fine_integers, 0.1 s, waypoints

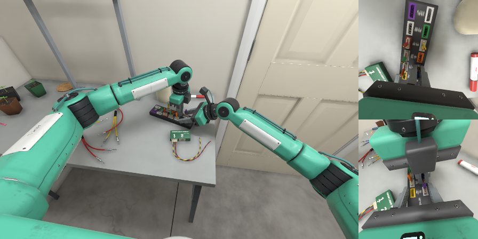R 647 62 35, 26 79 -56, 95 -31 0, 52. L 673 89 33, 0 1 -100, 95 -31 0, 7. Camera 134 12 531, 70 10 -71, 15 -99 0
64661,6238,3479,-19191,-13907,-10258,5201,67325,8861,3325,-25304,-18452,-93,720

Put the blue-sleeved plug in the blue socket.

64586,6224,2531,-19452,-14103,-9934,5200,67457,8865,3395,-25475,-18280,-128,1820
